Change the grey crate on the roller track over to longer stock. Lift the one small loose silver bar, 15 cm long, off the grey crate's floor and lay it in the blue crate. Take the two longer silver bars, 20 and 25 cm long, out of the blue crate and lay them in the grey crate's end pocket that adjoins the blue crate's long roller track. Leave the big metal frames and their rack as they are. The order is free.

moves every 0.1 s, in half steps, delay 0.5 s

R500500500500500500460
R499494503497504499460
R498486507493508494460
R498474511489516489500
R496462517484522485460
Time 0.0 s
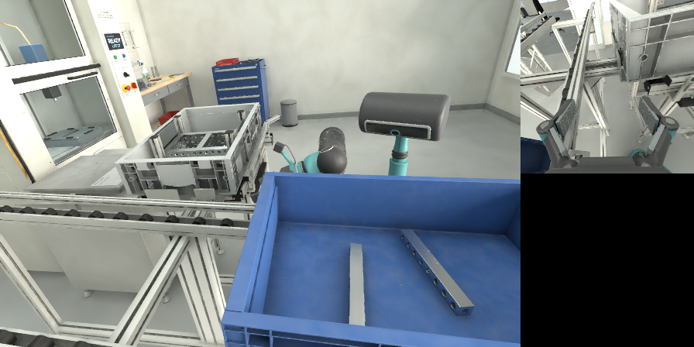C527 R485602423409538515519508598096e559604506

R494456519479526484472
R494452524477528483500
R492450524475528486500
R493450526476528488500
R491450527474526488500
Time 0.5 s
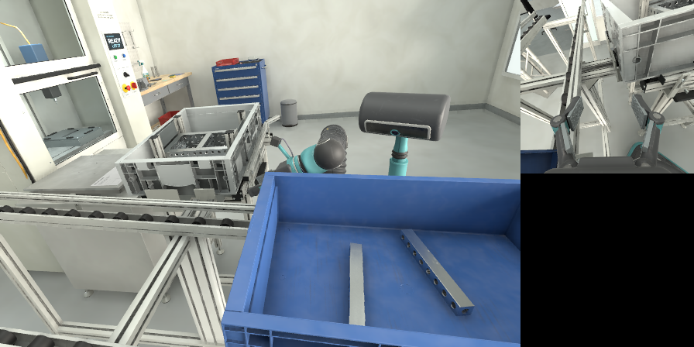C527 R484596425414546521530514594058e561601500

R489450528473526491500
R487452528472526493500
R483454528472526493500
R479456529472526493500
R476458528471526496500
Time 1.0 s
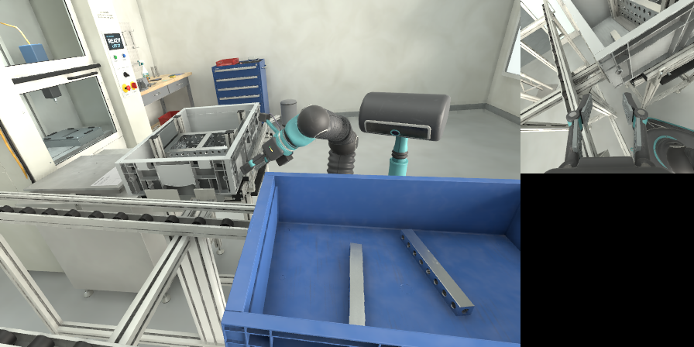C527 R483585431426562528553527580050e566597490

R473462529472526500500
R469464531472528500500
R466468530472528500500
R464472529473528502500
R459476528473528502500
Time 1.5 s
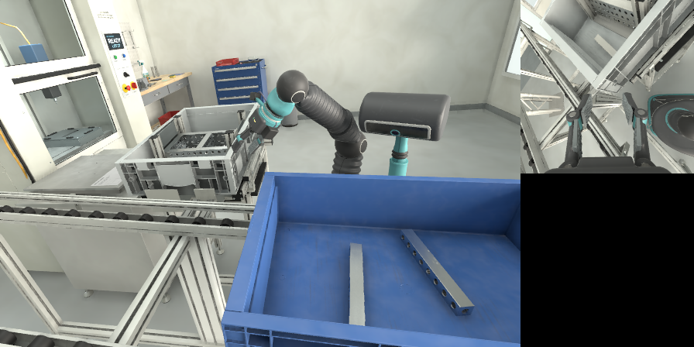C527 R478571440439575525574542553050e567593471

R457480527474528504500
R457486527474528504500
R456492525474528505500
R452502525476530505500
R452510525476530505500
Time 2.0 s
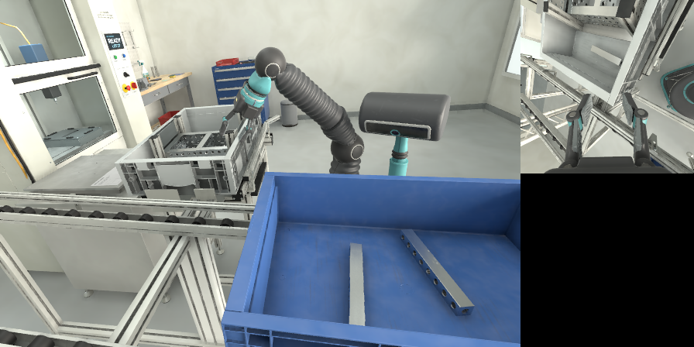C527 R468563448445581519583552520050e558590458

R452516525476530505500
R455520523476532505500
R455522521476532505500
R454524519478532504500
R454526519478532504500
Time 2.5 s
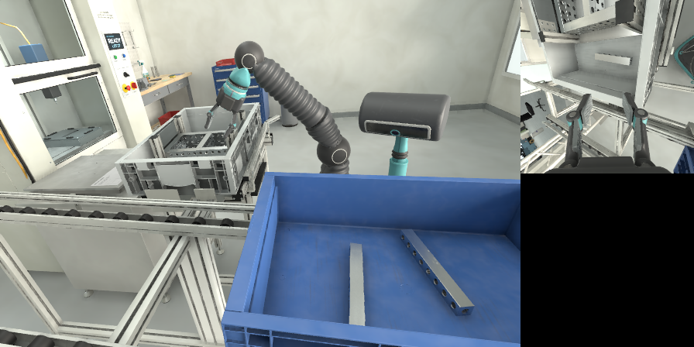C527 R456562455446583514582555484050e546589454

R456528519478532504500
R458526518478532504500
R457526516480534503500
R458528514480534503500
R460526513481534505500
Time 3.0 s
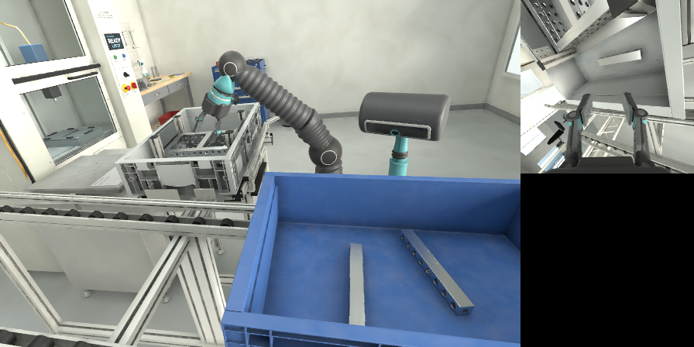C527 R443568460447584511570551450050e541590454

R463526514481532505500
R463528514481532505500
R465528515481534505500
R469530514481534505500
R473532514481534505500
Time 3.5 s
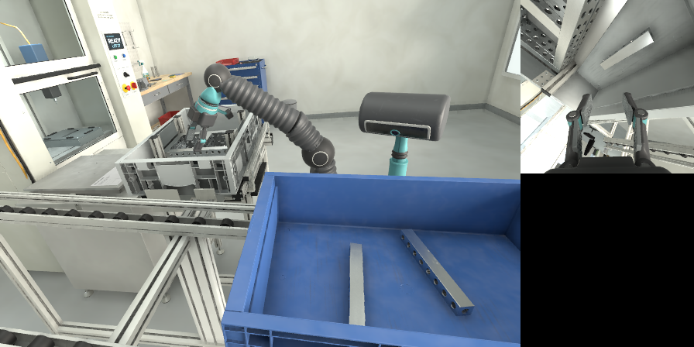C527 R432575465448584511548540422050e535590455

R477532513481534505500
R483534511482534504500
R489534511483534506500
R496534508484534508500
R503534507484532508500
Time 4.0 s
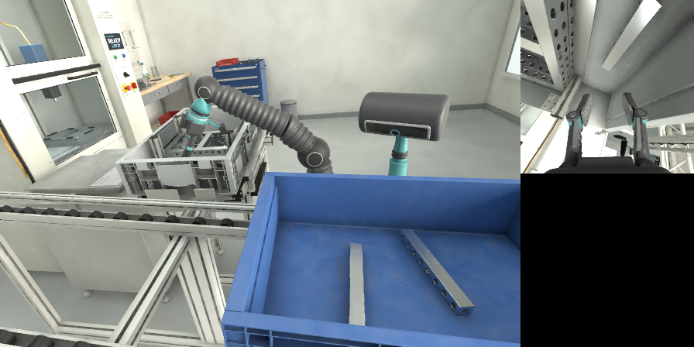C527 R424583468447584512522527406050e532590455

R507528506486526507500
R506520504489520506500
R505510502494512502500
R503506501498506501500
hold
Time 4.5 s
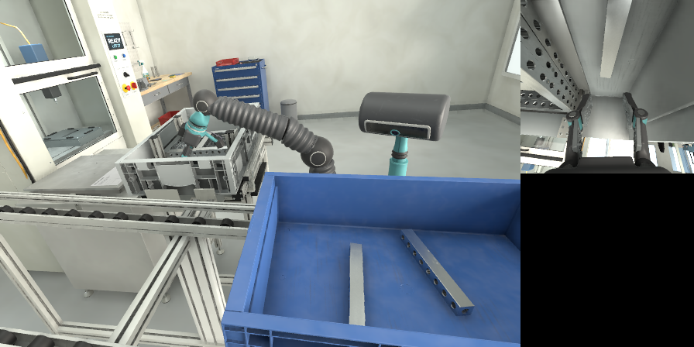C527 R421592471447583515490512401050e535590455

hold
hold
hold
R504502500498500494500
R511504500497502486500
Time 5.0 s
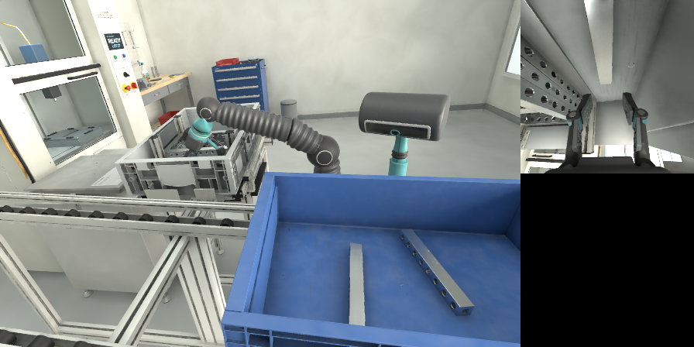C527 R422596472446582517476504403050e540590455

R518508502493504477500
R525510504493504469500
R527510505493504469500
R527508503493506471500
R524506502493504477500
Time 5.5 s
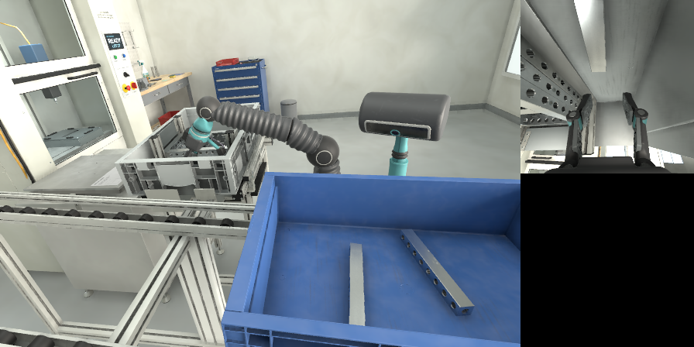C527 R423596472450585516476504403050e538590455

R517504500496502484500
R509502501496502491500
R504502500
hold
hold
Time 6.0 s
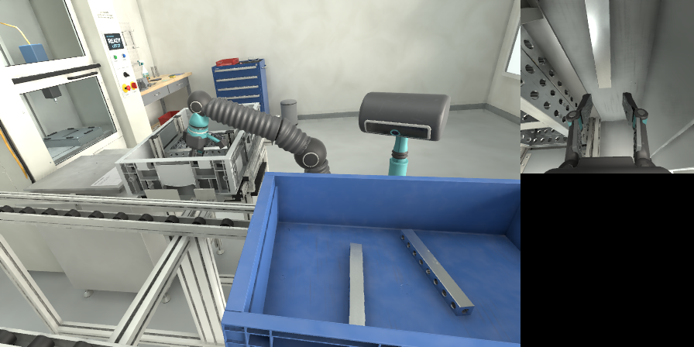C527 R430598472473596512473504404050e528591456

hold
R504518500499500492500
R511536500497498486500
R511546502497498486500
R511542502498500488500
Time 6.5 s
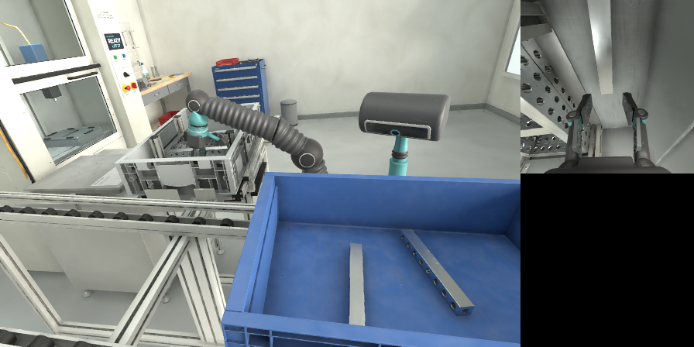C527 R431599473477597510472504404050e527591456

R504528500
R502512499
hold
hold
hold
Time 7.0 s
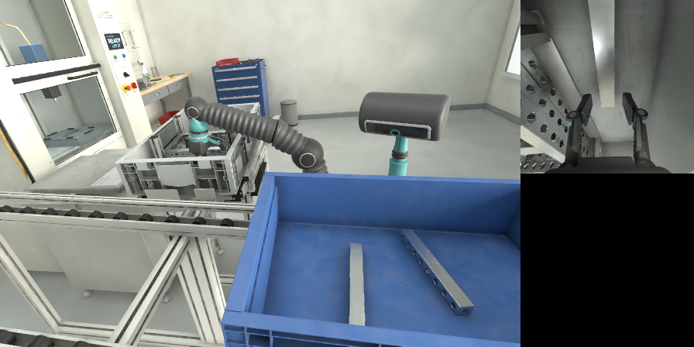C527 R433607473486599508474505404050e528591457

R500502500500500500460
R500502500500500500460
R500500500500500500460
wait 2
R500500500500500500461
hold
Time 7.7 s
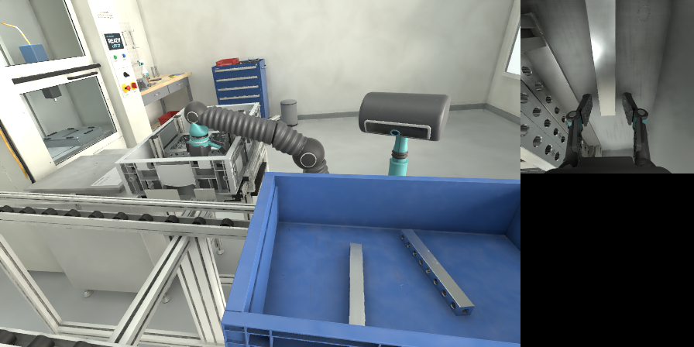C527 R433609473487599508474505404050e528591457

hold
hold
hold
hold
hold
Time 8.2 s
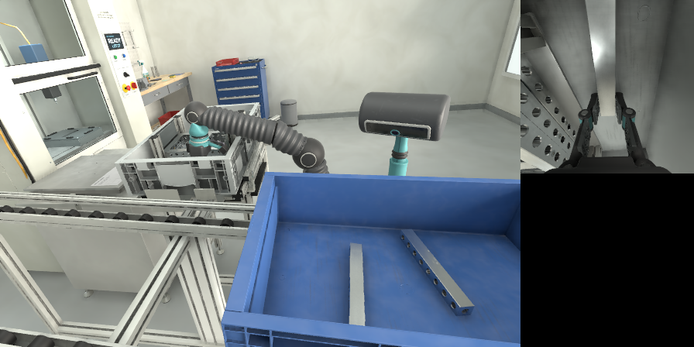C527 R433609473487599508474505404024e528591457

R494484502
R488466502500498500500
R485446499502496506500
R485438495502494510500
R492450495502494510500
R494474496502496506500
hold
R502496499
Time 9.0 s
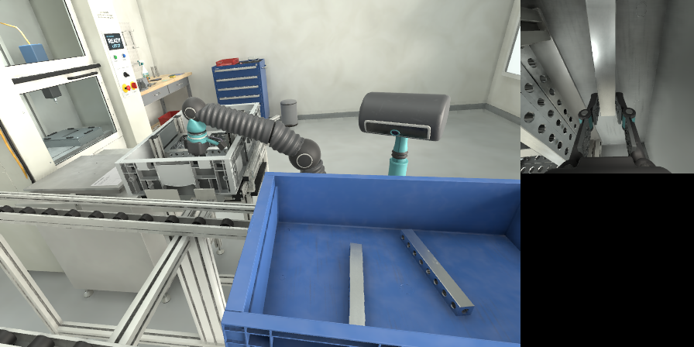C527 R431603473486599509475505403024e524592457

hold
hold
R500480494500496506500
R498460488502490512500
R500434477503484520500
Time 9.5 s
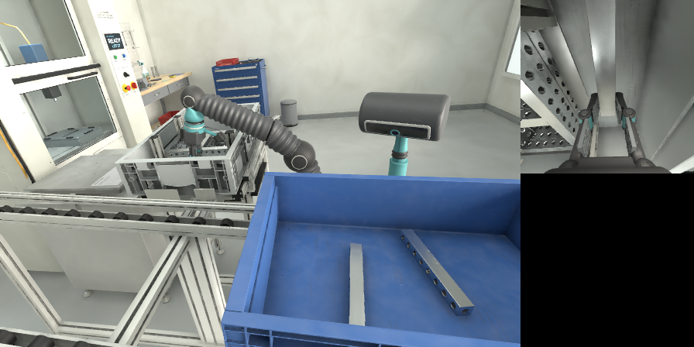C527 R430596472480598509477505403024e521593457

R500420470504480526500
R506408464503478531500
R508410459503476531500
R513410455500474530500
R520412450500472528500
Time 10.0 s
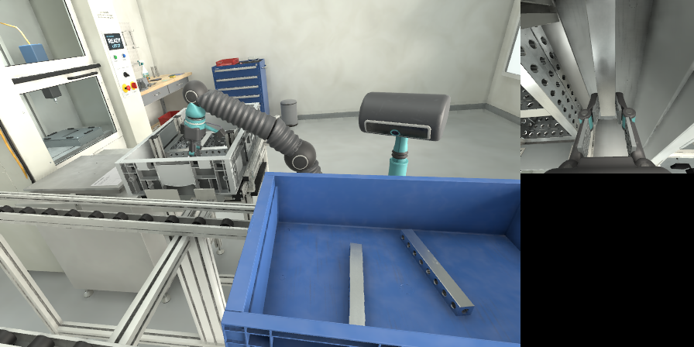C527 R430588470471595509484505401024e522593457

R530418444499472526500
R542424435496472523500
R554434428496472518500
R561448424497472514500
R570462418497474510500
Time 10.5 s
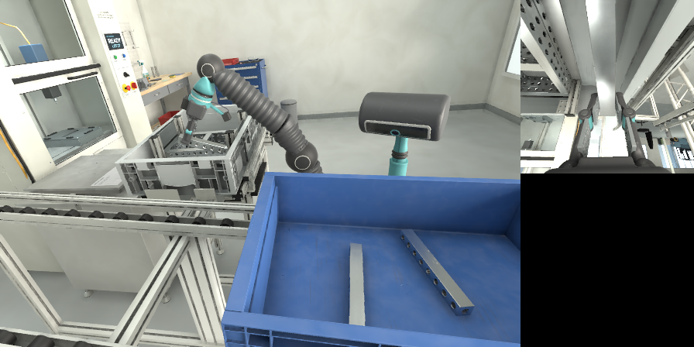C527 R432566460447585503503505400024e523592455

R570474414498476507500
R570480412498478505500
R570484412496480501500
R570488412498480501500
R569492410500480500500
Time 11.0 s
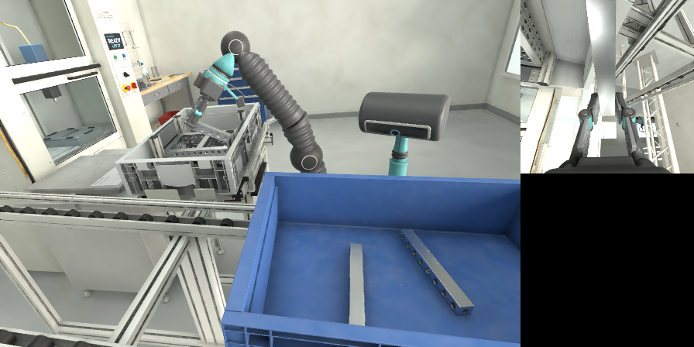C527 R445549441434574486527505404024e526591453

R569494410498478501500
R566496409498478501500
R568496408498478501500
R567500404499480498500
R566502407499478498500
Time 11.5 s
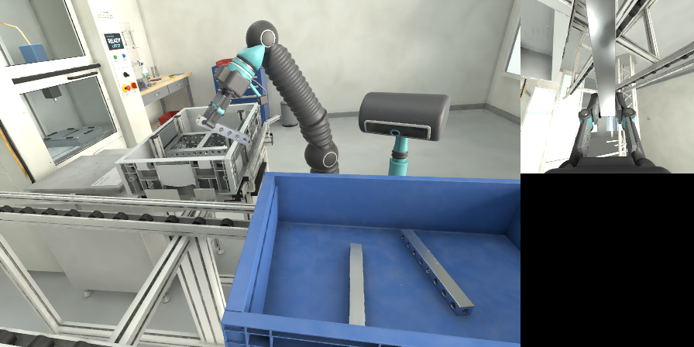C527 R464544417435571473544506411024e538590450

R562508404501478497500
R564514408502478495500
R561528407506476493500
R558544414511474489500
R556560421514472486500
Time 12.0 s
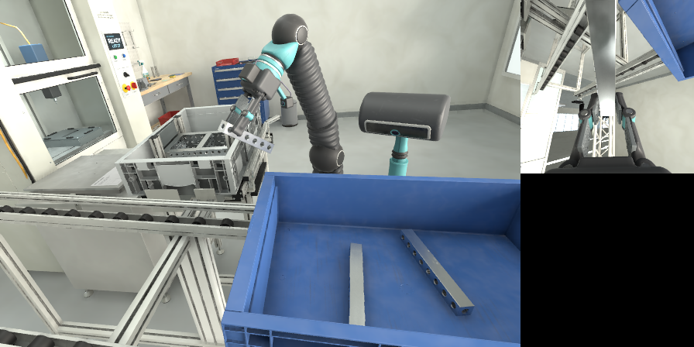C527 R483543390442571459562506422024e541590446

R549576432520472484500
R545586449523474483500
R539596456527474481500
R534598466528476483500
R528600472530478484500
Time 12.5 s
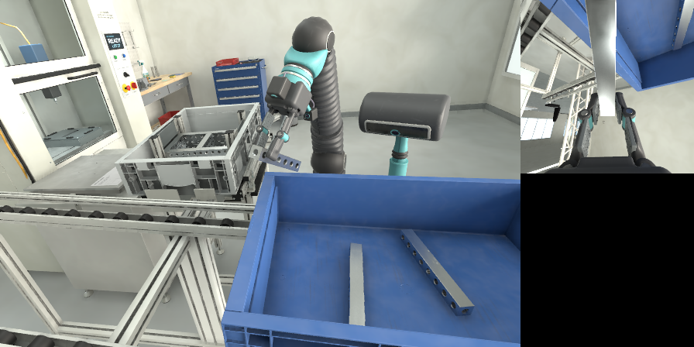C527 R500552366457577453578506438024e542591439

R526600478531480486500
R522602479532480488500
R518600485532482488500
R511590489524488491500
R506576493517494494500
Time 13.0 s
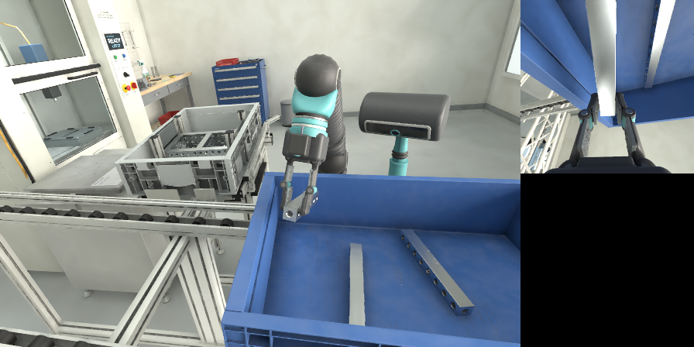C527 R510577355478591466591506458024e543590442

R502552499
R498534501
R499516503
hold
hold
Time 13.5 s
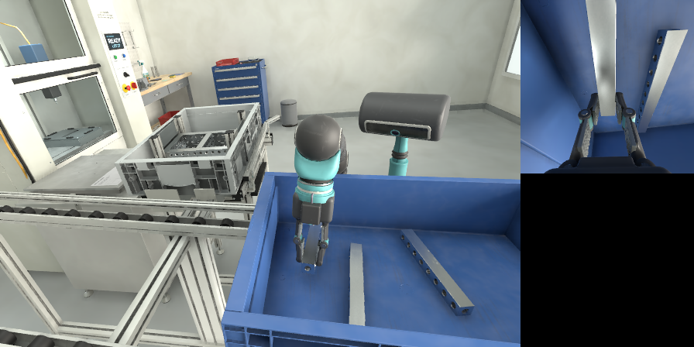C527 R514602352490599486596506472024e543590442

R500502500502500499525
hold
hold
R500502500500500500500
hold
R500500500
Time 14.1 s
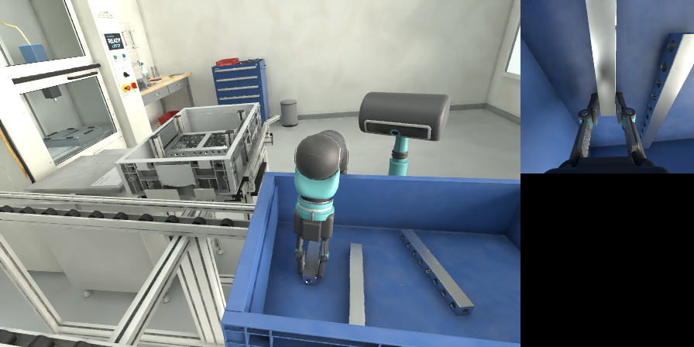C527 R514607352490599487596506472024e544590443

hold
hold
R502484499
R506468500500498500500
R520458497496496501500
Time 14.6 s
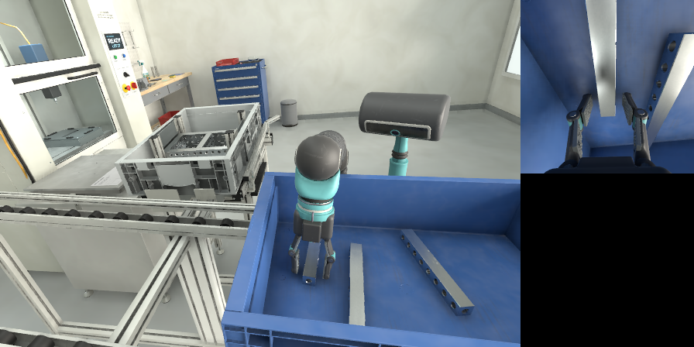C527 R514607352490599487596506473049e544590443

R540458492490494502500
R566466488486488503500
R585476483482484504500
R597484481482484503500
R599492480484484502500
R601500479485484501500
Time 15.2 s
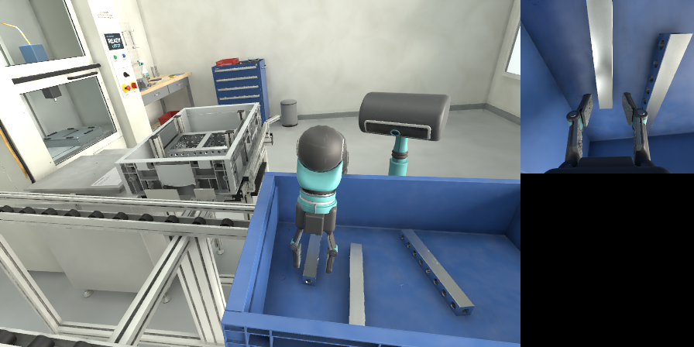C527 R517600351490598485596506474049e544590441

R600504477487484499500
R600504477487482499500
R599506480489482500500
R594506482491484499500
R583506482493486498500
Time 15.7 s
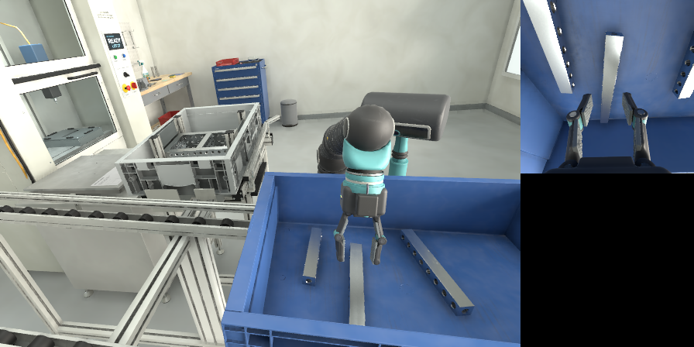C527 R538596347489595471599507485049e547590446

R563506485495490498500
R541506489495494498500
R519502495
R507500497499498498500
hold
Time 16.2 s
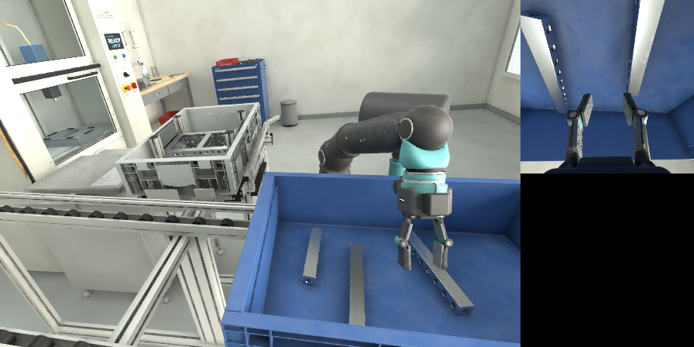C527 R564597341494592460600507500049e549590447

R500500500
hold
hold
R501514508
R504528516
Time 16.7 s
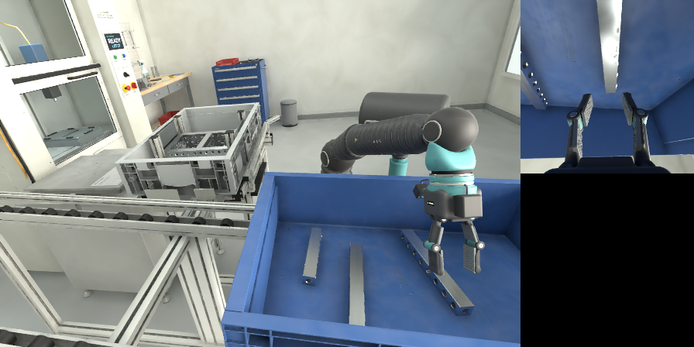C527 R574598338497590457600506505049e550590445

R505542519
R503550520
R502542516
R500528511
R500516504
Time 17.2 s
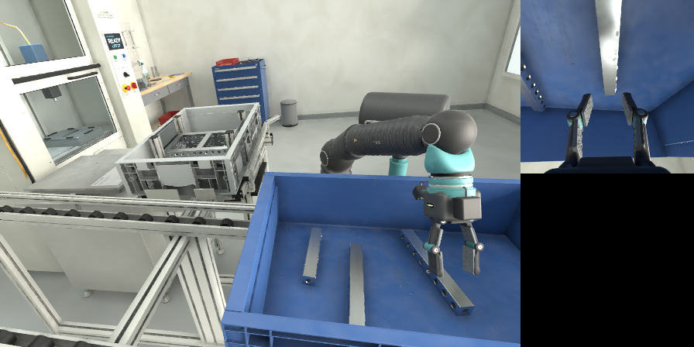C527 R575600339497590457600506505049e550590446

R499506503
R500502500
hold
hold
hold
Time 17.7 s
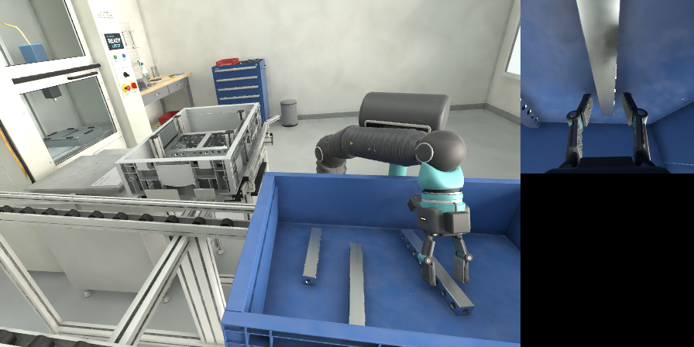C527 R575610343497590457600506505049e547589455

R500500500500500500460
R500500500500500500460
R500498500500500500460
R500498500500500500460
R500500500500500500468
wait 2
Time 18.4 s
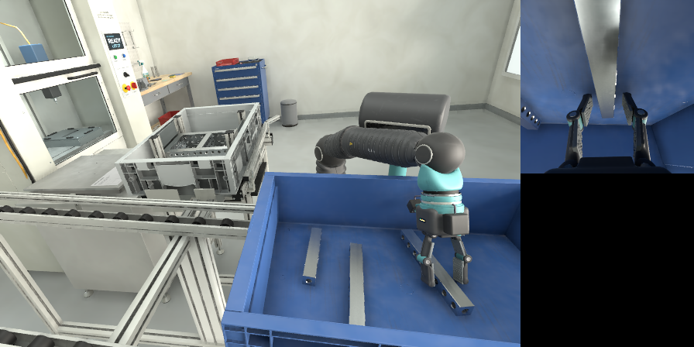C527 R575610343497590457600506505046e547589455

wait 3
R498482501
R496462500498502501500
R486444497498504501500
R476438494498506501500
R476452494497504499500
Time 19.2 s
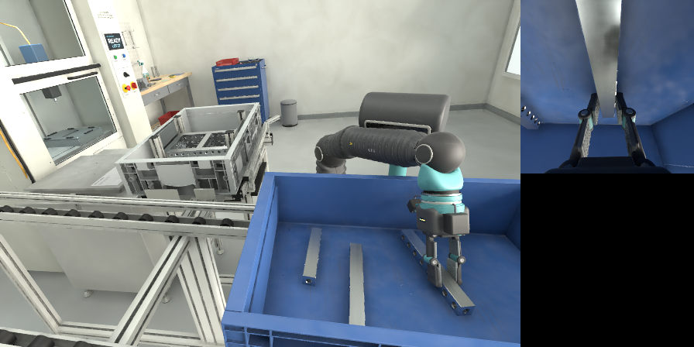C527 R575610343497590457600506505025e547589454

R485474495496504500500
R493490498498502501500
hold
hold
hold
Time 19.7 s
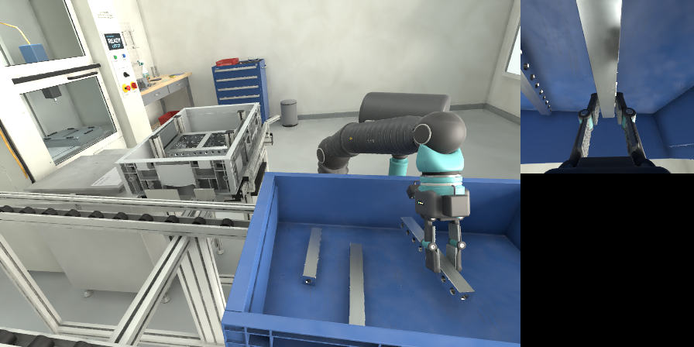C527 R572599342496590456600506502025e548589451

R485482499498504501500
R468462499496508501500
R446440503494514500500
R431426509492518501500
R422420519490520502500
R417424525492522501500
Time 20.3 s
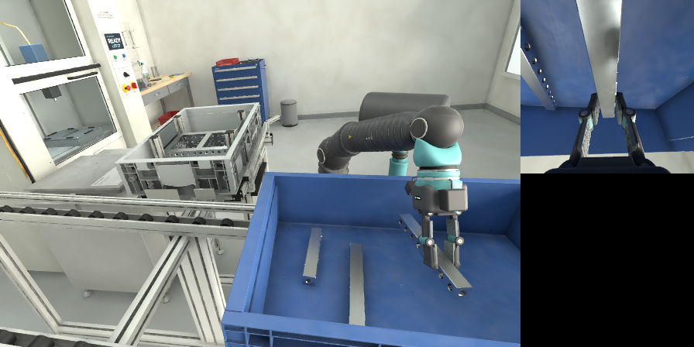C527 R570597342495589455600506501025e548589450

R415426530492524501500
R413430530493526503500
R411434536495526504500
R408440541496524501500
R408448550496526501500
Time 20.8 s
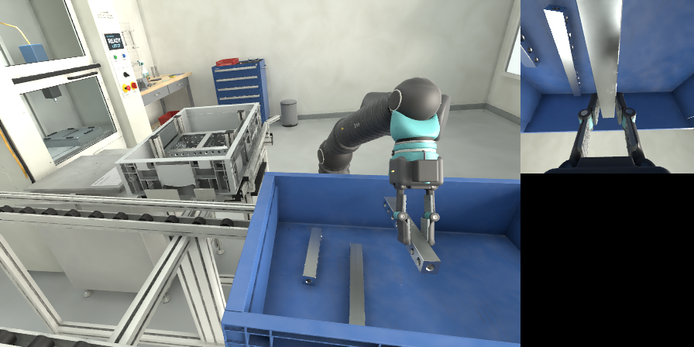C527 R556581344489586450599506488025e548590448

R408456556497526503500
R408466562497526503500
R408476569497526503500
R410482574497524503500
R413488575499524503500
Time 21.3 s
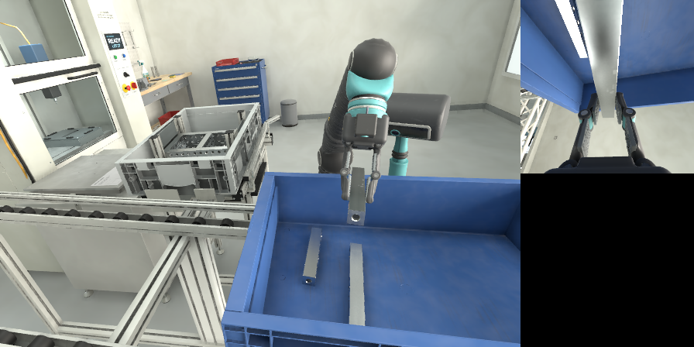C527 R532563353477583449594505466025e547590443

R414490577499524503500
R414494579499524503500
R415496581499524503500
R415496581499524503500
R415496581501524502500
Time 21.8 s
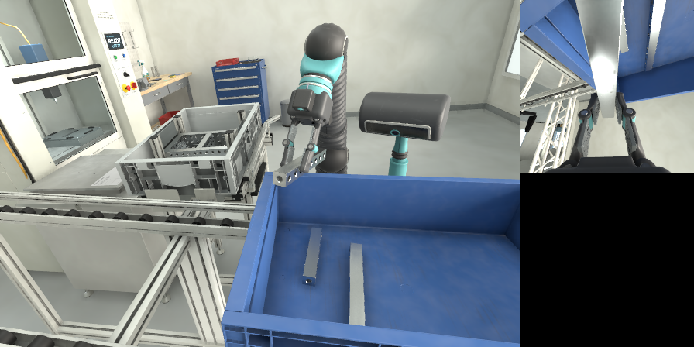C527 R506555372464581453583505444025e545590448

R415498581501524502500
R415500581501524502500
R418500582501524502500
R417502580501524502500
R418502582501524502500
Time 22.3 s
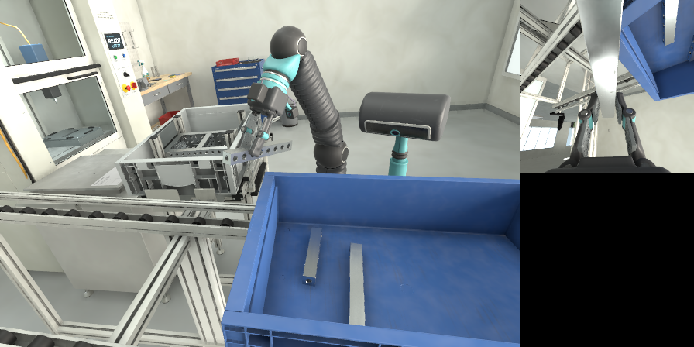C527 R483553393453579460569504428025e545589452

R416504583501524502500
R416504585501524502500
R418506584501524502500
R421510585500526500500
R422514587502526499500
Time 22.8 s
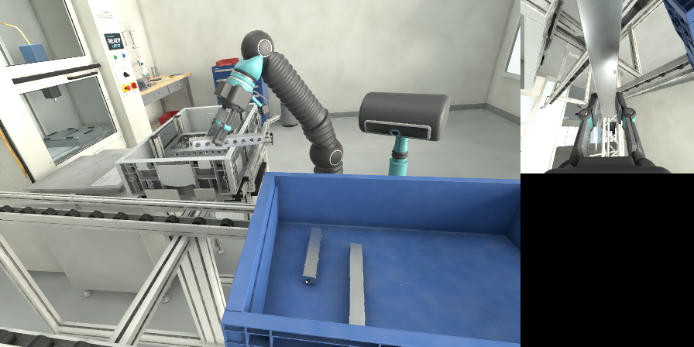C527 R461553415445578470553504415025e539590451

R424522588503526497500
R432536587502528495500
R442552586501530491500
R456570576502532489500
R464586565503530486500
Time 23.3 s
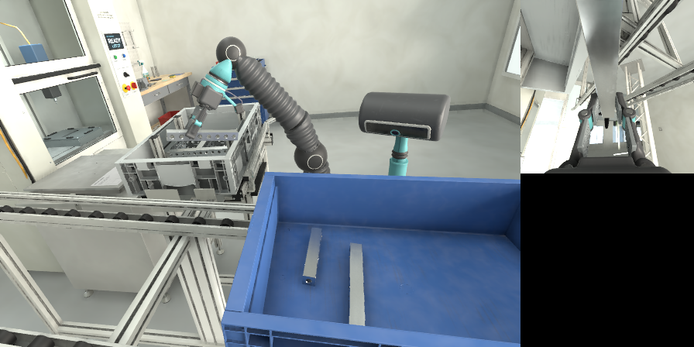C527 R440555437440578482533504406025e524592452

R477598547503528486500
R483608534501526485500
R489612517498524484500
R492610507498520484500
R494598500500514489500
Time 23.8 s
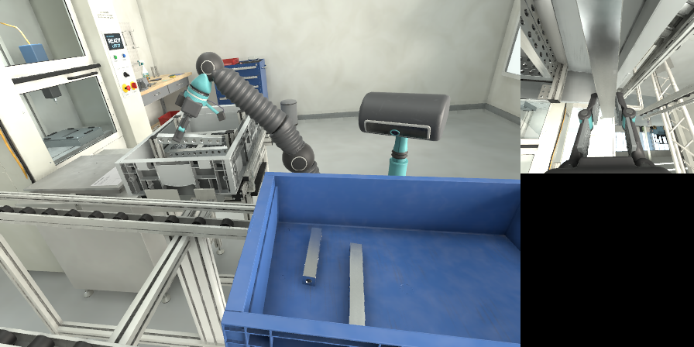C527 R425566458442582497510504401025e521593456

R497580499500506494500
R502556499
R503534501
R503516501
R500508500
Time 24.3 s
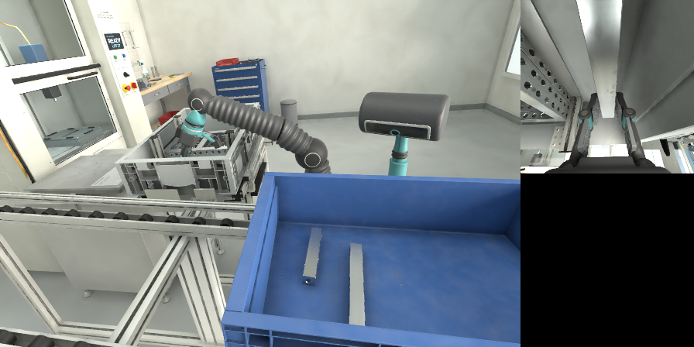C527 R420597466455589510487504401025e533590455

hold
hold
R500500500500502500515
R500502500500502500509
R500500500500500500500
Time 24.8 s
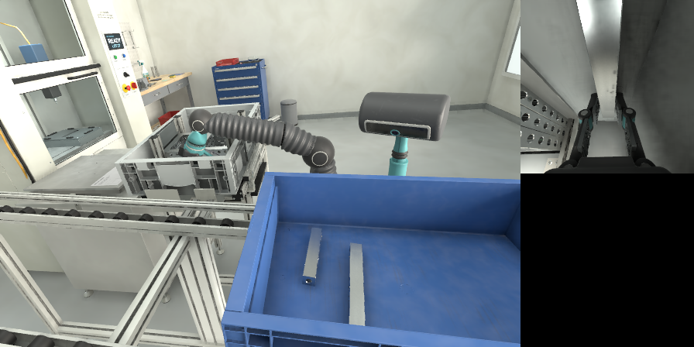C527 R420609466457590510486504401025e536590455

hold
R500500500
hold
hold
hold
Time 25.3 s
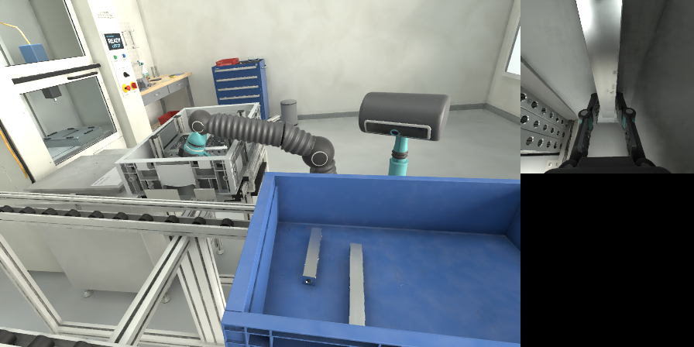C527 R420609466457590510485504401025e536590455

R499480498
R501456497
R505430502501496502500
R511412507501492504516
R523402504500486506500
R535402497501482508500
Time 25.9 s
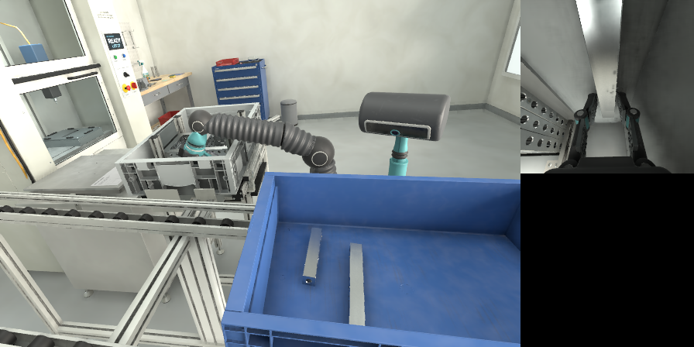C527 R420607466457590510485504401034e535590455

R553406487502480510500
R562416472500478511500
R572428458500476511500
R576442446499476509500
R578454434498476507500
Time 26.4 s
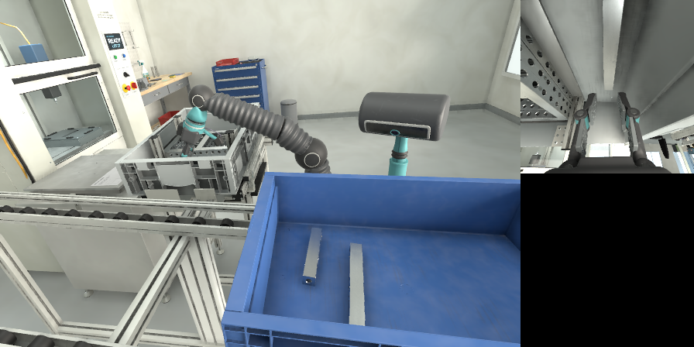C527 R425585466452588507495505400039e530591455

R576466429498476505500
R575476421500476504500
R574484417499476503500
R573488415499476503500
R570490414499478503500
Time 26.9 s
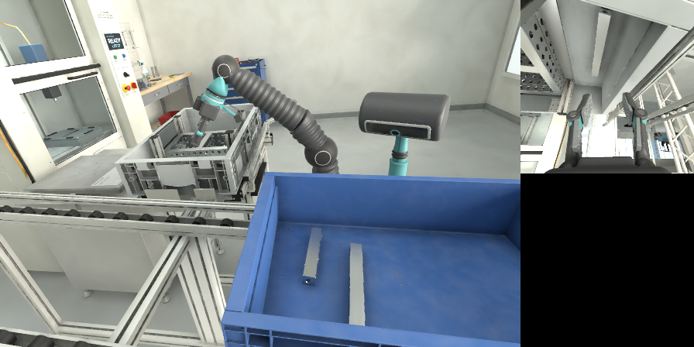C527 R444567454445583496515505401050e541590454

R570490414498478501500
R570492412497478499500
R570494412498478501500
R569496410498478501500
R567498411497476499500
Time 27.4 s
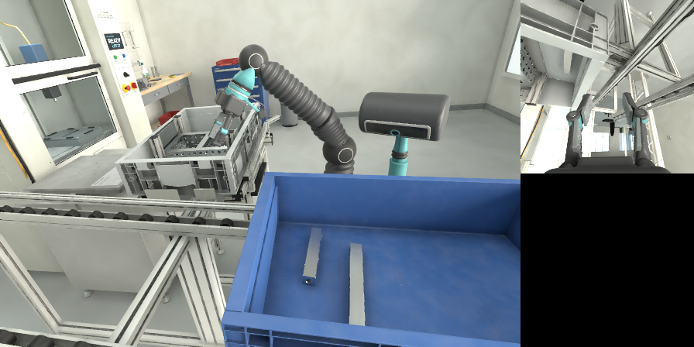C527 R463562432443581484535506407050e555590456

R567500411497476499500
R569502410499478498500
R568504408499478498500
R566506407499478498500
R566510407499476498500
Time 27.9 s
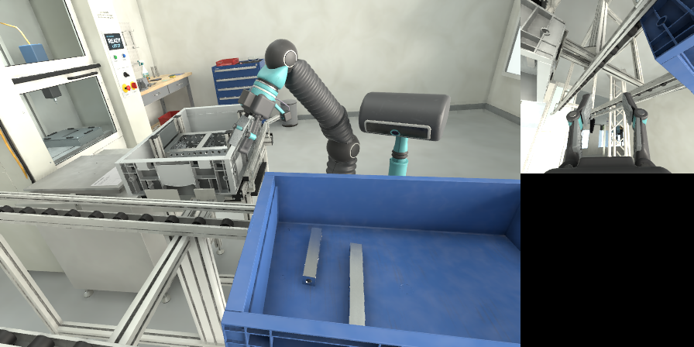C527 R480560410446580474551506414050e558590462

R566516407499476498500
R564522408499476498500
R559534407499476498500
R558542410499476498500
R558550414500474500500
